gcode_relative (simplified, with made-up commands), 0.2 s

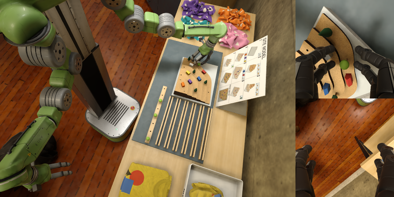R 268 -549 222, 0 0 -100, 54 84 0, 126, tips 18 -74 147, 18 74 147, -18 74 147, -18 -74 147. L 502 455 73, -13 -23 -96, 56 79 -26, 39, tips 19 28 147, 18 -27 147, -18 -28 146, -18 28 147. Base. Camera 608 -349 1028, -22 37 -90, 84 55 1

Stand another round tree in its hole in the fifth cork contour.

T2 G91 G1 X0.5 Y-0.6 Z5.2 A0.0 B0.0 C0.0 S39.1
